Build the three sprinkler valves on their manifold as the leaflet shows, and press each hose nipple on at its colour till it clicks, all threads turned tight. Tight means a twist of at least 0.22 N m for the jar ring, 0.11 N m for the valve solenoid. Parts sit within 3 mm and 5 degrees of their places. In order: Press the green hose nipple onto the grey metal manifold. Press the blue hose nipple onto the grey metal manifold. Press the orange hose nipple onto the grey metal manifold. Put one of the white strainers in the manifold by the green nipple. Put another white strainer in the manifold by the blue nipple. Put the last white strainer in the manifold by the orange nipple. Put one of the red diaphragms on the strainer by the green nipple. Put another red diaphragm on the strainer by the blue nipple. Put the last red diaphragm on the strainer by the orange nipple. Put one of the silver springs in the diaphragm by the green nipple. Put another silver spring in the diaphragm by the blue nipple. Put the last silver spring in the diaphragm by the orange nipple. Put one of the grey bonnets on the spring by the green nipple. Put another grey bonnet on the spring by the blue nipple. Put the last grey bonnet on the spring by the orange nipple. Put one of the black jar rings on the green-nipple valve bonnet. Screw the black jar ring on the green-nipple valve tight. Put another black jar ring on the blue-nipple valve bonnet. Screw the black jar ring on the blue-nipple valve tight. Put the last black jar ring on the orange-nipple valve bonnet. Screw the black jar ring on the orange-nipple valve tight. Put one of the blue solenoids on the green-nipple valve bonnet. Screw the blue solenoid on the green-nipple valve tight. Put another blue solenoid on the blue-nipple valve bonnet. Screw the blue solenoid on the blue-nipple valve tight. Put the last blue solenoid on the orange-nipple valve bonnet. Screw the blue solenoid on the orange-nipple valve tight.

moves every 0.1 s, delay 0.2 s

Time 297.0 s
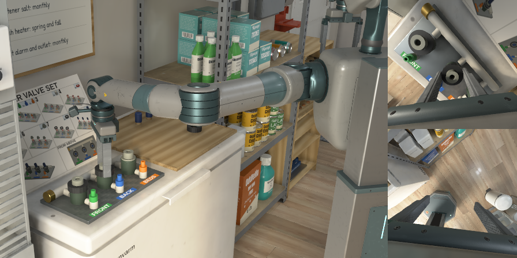C523 R650636767500600500598500522128e732591762 L437696612499600500482500598059e507619564

L502499499500564500500
L502499499500564500500
L502499499499565500500e499502501
L502499499499565500500
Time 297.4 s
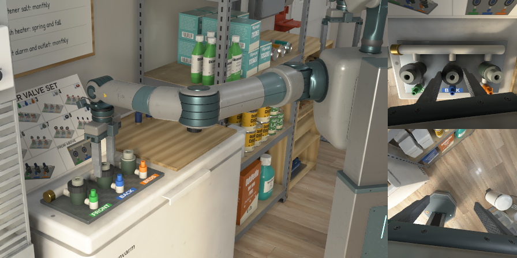C523 R650636767500600500598500522128e732591762 L437696612500600501560500580059e507621563

L502499499500565500500e500505500
L502499499500565500500
L501499499500565500500
L501499499500565501500e500502500
